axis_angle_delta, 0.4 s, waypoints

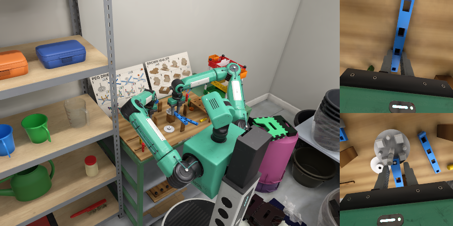R 497 -170 116, 0 0 -100, -19 -98 0, 33. L 634 -54 29, 2 -1 -100, -24 -97 1, 18. Base. Camera -418 921 1166, 53 -60 -60, -71 -70 7

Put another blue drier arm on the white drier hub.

right position: -0.1 0.0 1.5; rotation: 0.07 0.09 0.99 1.0; gripper: 3.8
left position: 0.0 0.0 0.0; rotation: 0.15 0.28 0.95 0.2; gripper: 0.0
base: 0.0 0.0 0.0
